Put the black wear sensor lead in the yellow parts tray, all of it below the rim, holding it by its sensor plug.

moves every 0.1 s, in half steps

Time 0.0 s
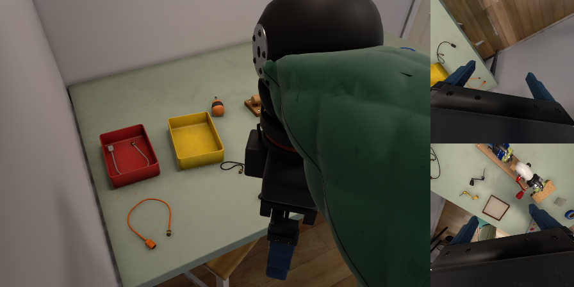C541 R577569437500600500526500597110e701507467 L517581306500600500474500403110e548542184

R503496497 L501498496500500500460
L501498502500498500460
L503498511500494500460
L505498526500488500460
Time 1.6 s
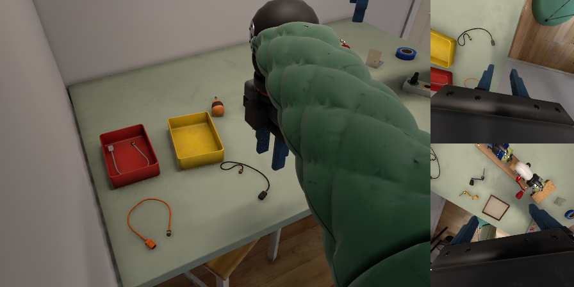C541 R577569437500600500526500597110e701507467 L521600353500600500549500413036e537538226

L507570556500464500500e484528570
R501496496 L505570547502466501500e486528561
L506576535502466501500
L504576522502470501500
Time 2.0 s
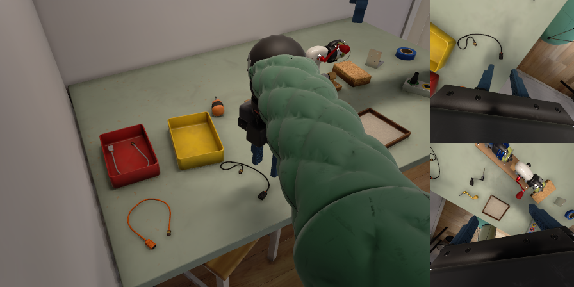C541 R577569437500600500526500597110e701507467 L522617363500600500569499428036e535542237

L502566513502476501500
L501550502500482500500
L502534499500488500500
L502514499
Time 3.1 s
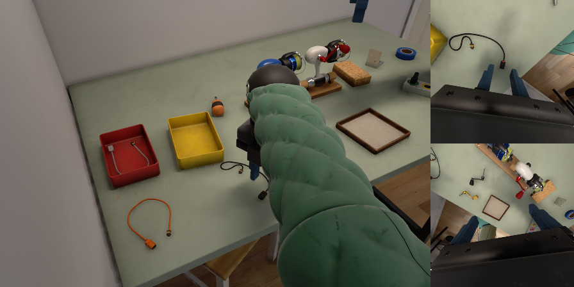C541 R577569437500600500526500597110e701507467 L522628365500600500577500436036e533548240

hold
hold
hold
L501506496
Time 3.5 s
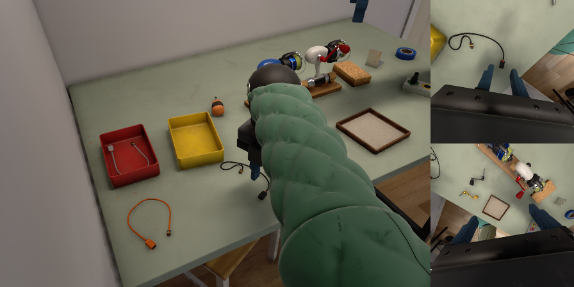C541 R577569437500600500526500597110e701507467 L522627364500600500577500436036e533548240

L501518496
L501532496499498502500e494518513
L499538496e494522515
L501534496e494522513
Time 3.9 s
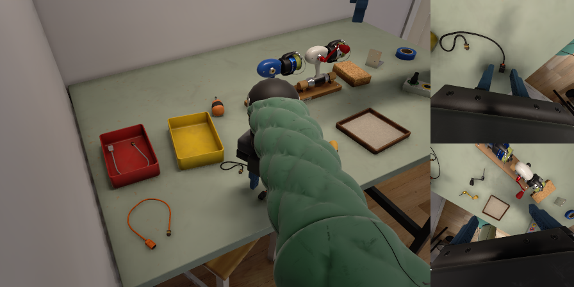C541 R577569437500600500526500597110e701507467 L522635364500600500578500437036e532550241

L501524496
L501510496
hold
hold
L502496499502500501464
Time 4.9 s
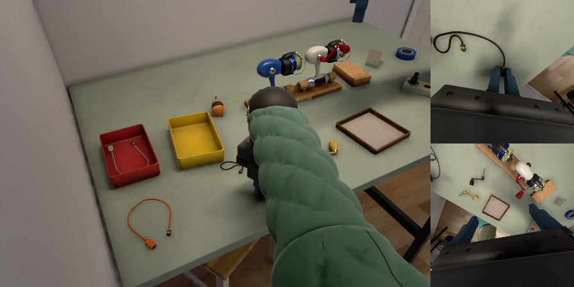C541 R577569437500600500526500597110e701507467 L522638364500600500578501437011e532552241

L502492499500498500500
L502482499
L502468499
L500454500500498500500
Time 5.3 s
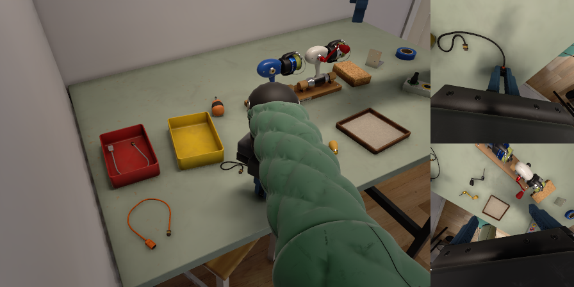C541 R577569437500600500526500597110e701507467 L522634364500600500578501438011e532550240

L498436501500492500500
L496422507500486500500
L493408510498480499500e513460520
L490396514500476500500e516454523
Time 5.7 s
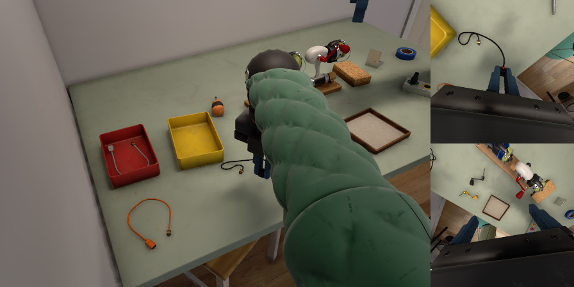C541 R577569437500600500526500597110e701507467 L520619366500600500584500446011e534543241

L490392514500474500500e518454524
L488394513500474500500e517460526
L488390513500472500500e519458528
L488390513500472500500e520458531
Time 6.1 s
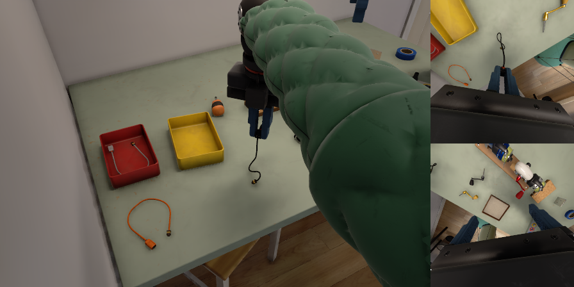C541 R577569437500600500526500597110e701507467 L518596369500600500593500464011e539531244

L489392516500474500500e521462535
L487394517500472500500e520466539
L477408520500468500500e519470549
L467430526499464502500
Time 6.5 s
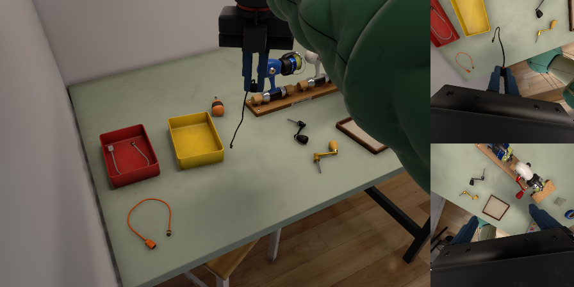C541 R577569437500600500526500597110e701507467 L514575373501600500599499484011e544522250

L457454531499462502500
L454478535500462500500
L450492535502462501500
L451496533501464502500
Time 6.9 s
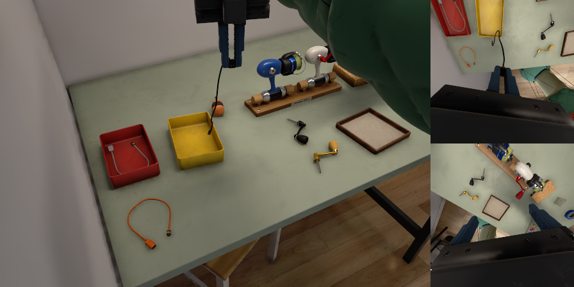C541 R577569437500600500526500597110e701507467 L505569380501600499600499509011e546520261

L456496531501468502500
L465498527499472502500
L471496521499476502500
L477496514501482502500
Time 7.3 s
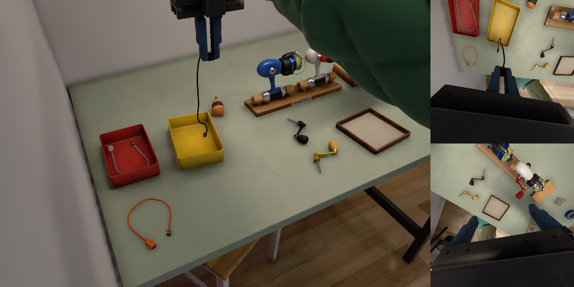C541 R577569437500600500526500597110e701507467 L495569388500600499594500534011e548522272

L485498508502488501500
L491498504500494500500
R501496496
hold
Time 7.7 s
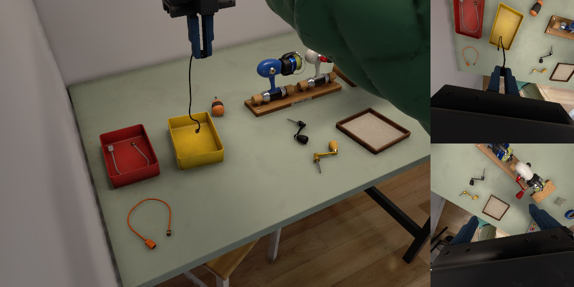C541 R577569437500600500526500597110e701507466 L492569390500600500592500540011e548523275

hold
hold
hold
hold
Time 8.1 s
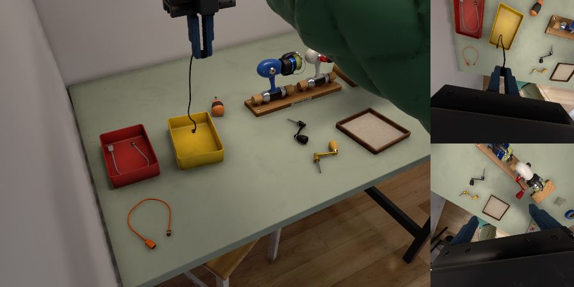C541 R577569437500600500526500597110e701507466 L493569390500600500592500539011e548523275

hold
hold
hold
hold
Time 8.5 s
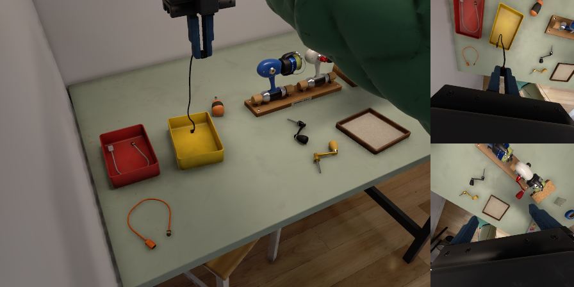C541 R577569437500600500526500597110e701507466 L492569390500600500592500539011e548523275

hold
hold
hold
hold
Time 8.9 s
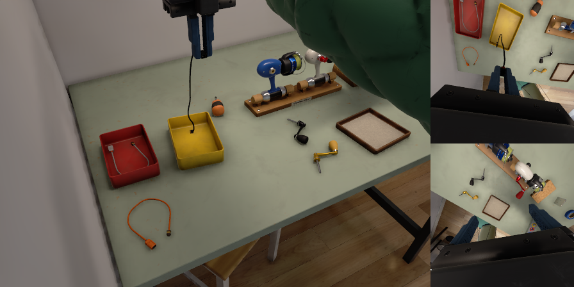C541 R577569437500600500526500597110e701507466 L492569390500600500592500539011e548523275

hold
hold
hold
L501506498
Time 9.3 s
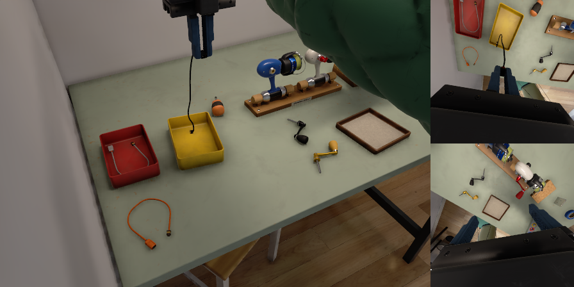C541 R577569437500600500526500597110e701507466 L492569390500600500592500539011e548523275

L500516500
L499528504502498501500
L496536505e495526526
L496540505
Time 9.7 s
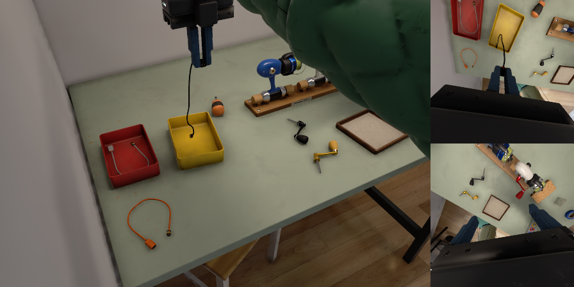C541 R577569437500600500526500597110e701507466 L492574391500600500592500540011e547526275

L498538506
L499540504
L499542504
L496548507
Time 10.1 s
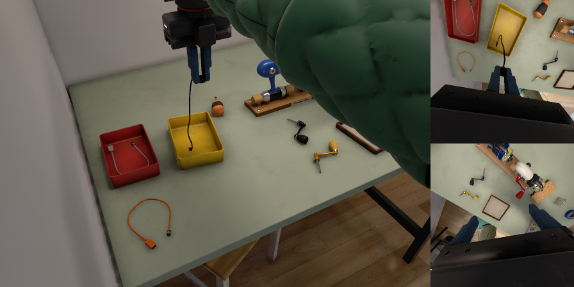C541 R577569437500600500526500597110e701507466 L491584393500600500592500540011e545530276

L495554511
L489556524500504500500
L484556535500512500500
L482560534501520502500
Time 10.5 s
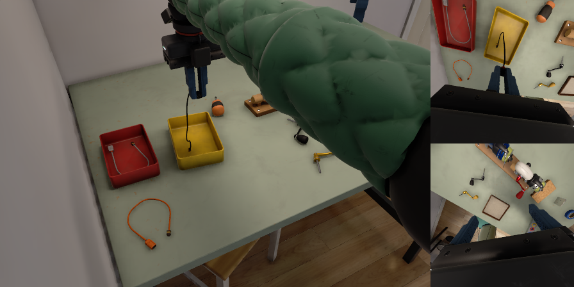C541 R577569437500600500526500597110e701507466 L488597398500600500593500537011e544538283

L485564523501524502500
L490568505500530500500
L495570494500532500500
L503570484502532501500e486544504
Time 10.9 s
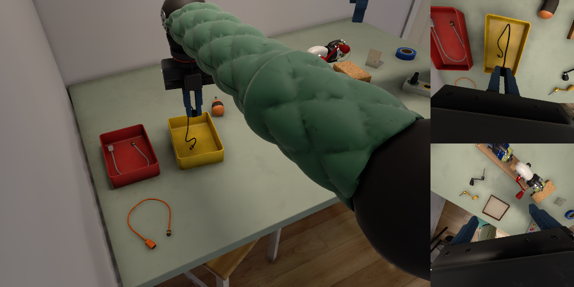C541 R577569437500600500526500597110e701507466 L485612401500600500599500516011e541548286

L511570476502528501500e483540493
L518568474500522500500
L522564475500514500500
L518554482500508500500
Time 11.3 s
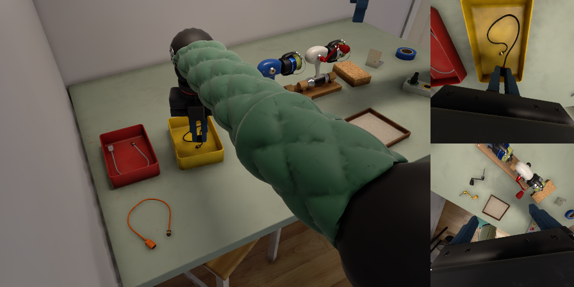C541 R577569437500600500526500597110e701507466 L488625397500600500600500500011e538552280

L512546489
L508534494
L503520497
L501508498
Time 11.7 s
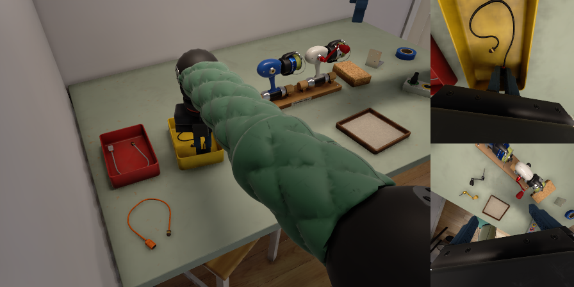C541 R577569437500600500526500597110e701507466 L490635395500600500600500498011e536556278

hold
L503498497
hold
L501496496500500500512
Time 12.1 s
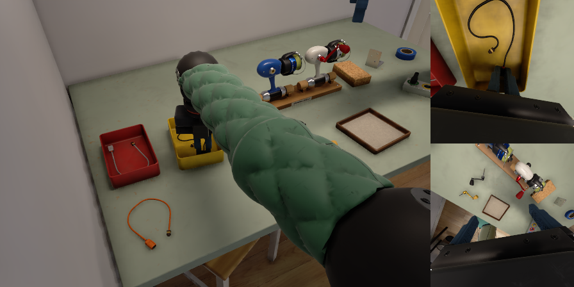C541 R577569437500600500526500597110e701507466 L490636395500600500600500498011e536556278

hold
hold
hold
hold
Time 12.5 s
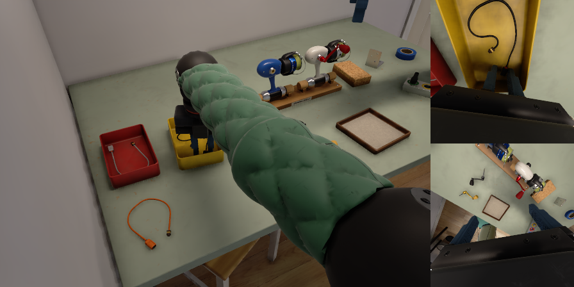C541 R577569437500600500526500597110e701507466 L489636395500600500600500498023e536556278

L502488499
L502478499
L501458496
L502442494
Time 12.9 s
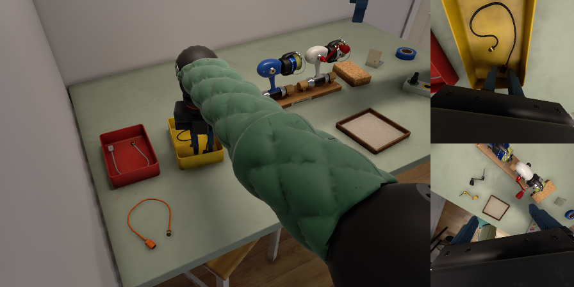C541 R577569437500600500526500597110e701507466 L490632395500600500600500498023e537554278

L501432484
L499426468e505472491
L494428448
L492428433
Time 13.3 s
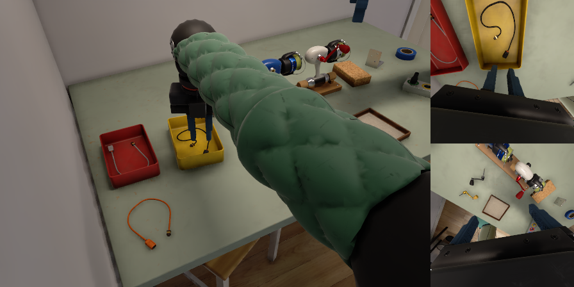C541 R577569437500600500526500597110e701507466 L489617389500600500600500498023e537546272

L491430424
L492434429
L493444440
L496454451
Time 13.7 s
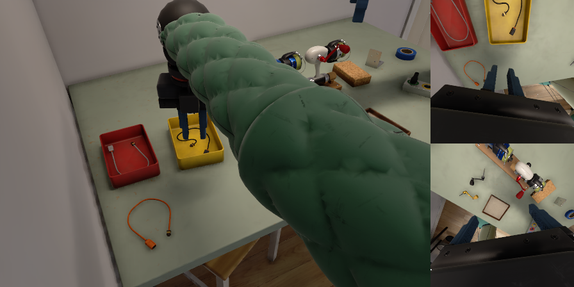C541 R577569437500600500526500597110e701507467 L487605376500600501600500498023e537538258

L497468466
L500478477
hold
hold
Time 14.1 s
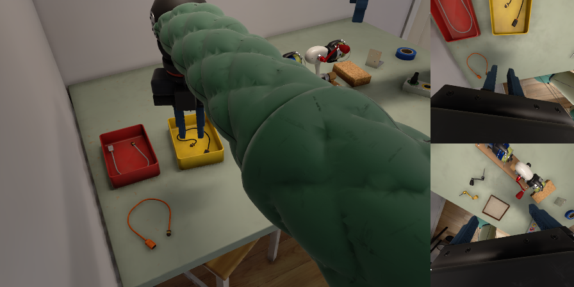C541 R577569437500600500526500597110e701507467 L486600370500600500600500498023e538536253

L501498496
hold
hold
hold
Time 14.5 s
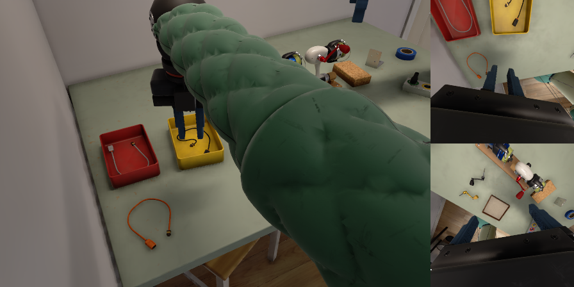C541 R577569437500600500526500597110e701507467 L486600370500600500600500498023e538536253

hold
hold
hold
hold
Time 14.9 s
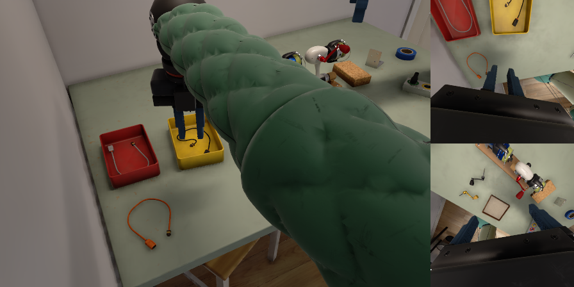C541 R577569437500600500526500597110e701507467 L486600370500600500600500498023e538536253

hold
hold
hold
hold
